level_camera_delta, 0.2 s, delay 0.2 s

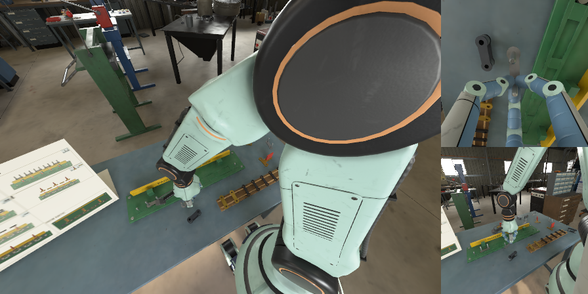R -114 569 200, 0 100 0, -16 0 99, 2, tips 0 -8 146, 8 5 146, -9 5 145. Base. Head -28 52. Camera 642, 0 79 62, 100 0 0

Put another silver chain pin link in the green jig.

R476500515504510504498t500505497i493495496m506497497
